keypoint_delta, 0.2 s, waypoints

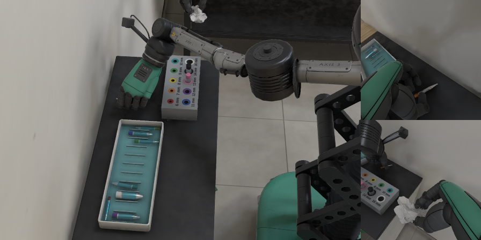R 37 839 1142, 3 93 -37, -99 -1 -10, 8, tips 12 29 125, 24 53 126, 7 51 128, -10 43 56, -22 42 51. L -135 949 901, -22 97 14, 48 -1 88, 7, tips 17 -31 106, 18 -63 108, 6 -44 74, -10 -40 66, -21 -39 60. Base. Camera 960, 0 75 66, 100 0 0

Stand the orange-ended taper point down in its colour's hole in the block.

R501499500491501498508501500t504520495i498491497m498490495r500500499l500500500 L500516501502500502498500494t500501500i500500500m500500500r500501499l501500500 B500500500
